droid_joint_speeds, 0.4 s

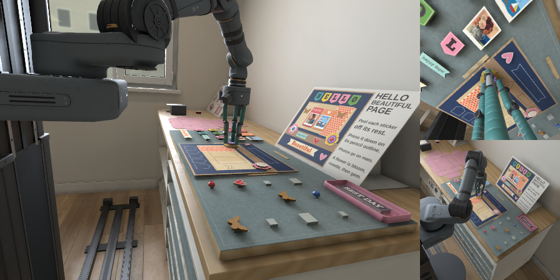R joints 31 -73 55 80 -14 53 -63, 522 216 47, -1 -1 -100, 100 1 -1, 32. Torso joints 751. Base. Camera 218 -561 251, 26 93 -25, 97 -25 7

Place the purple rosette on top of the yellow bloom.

[-0.04, 0.03, 0.04, -0.03, -0.01, 0.01, 0.01, 0.63, 0.000, 0.000, 0.000, 0.000]
